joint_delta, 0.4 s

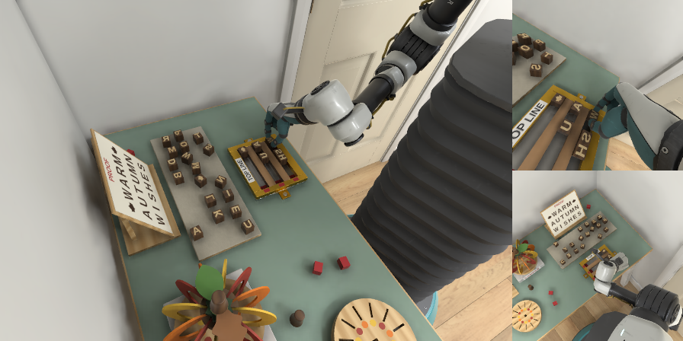R joints -21 14 106 -26 -93 118, 234 -415 32, 15 -8 -99, -35 -94 2, 7, tips 16 31 124, 16 60 125, 6 45 63, -10 42 56, -22 42 51. Torso joints 438. Base. Camera 707 -90 597, -50 -38 -78, -68 73 8

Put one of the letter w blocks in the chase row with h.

R501501496502503502507t500495500i500505500m500500500r500500500l501499500 B500500500
